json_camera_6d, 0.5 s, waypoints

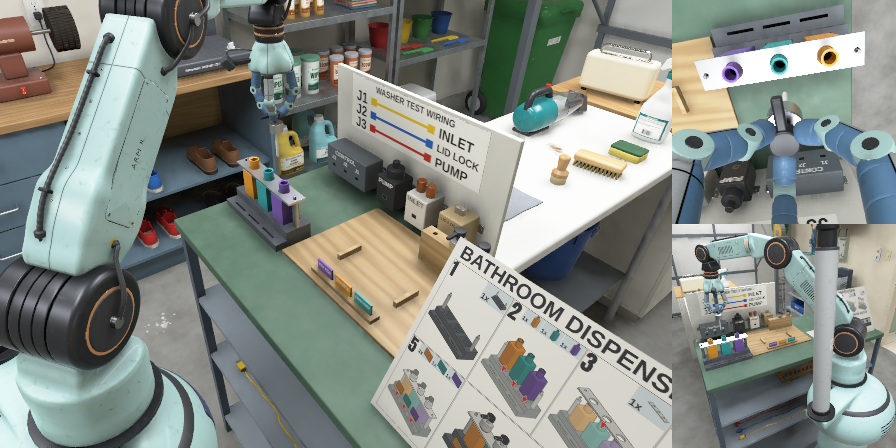R -132 -241 1036, -1 82 58, 5 -57 82, 17, tips 0 -15 145, 14 8 145, -15 9 145. Base. Camera 679, 1 -81 -59
{"arm": {"position": [-0.132, -0.241, 1.036], "rotation": [-0.999, -0.035, 0.033, 0.047, -0.574, 0.817], "gripper": 0.017, "thumb": [0.000, -0.015, 0.145], "index": [0.014, 0.008, 0.145], "middle": [-0.015, 0.009, 0.145]}, "base": [0.000, 0.000, 0.000]}

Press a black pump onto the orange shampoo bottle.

{"arm": {"position": [-0.191, -0.246, 1.073], "rotation": [-0.999, -0.039, 0.029, 0.046, -0.576, 0.816], "gripper": 0.001, "thumb": [0.000, 0.006, 0.132], "index": [-0.014, -0.007, 0.125], "middle": [0.013, -0.007, 0.125]}, "base": [0.000, 0.000, 0.000]}
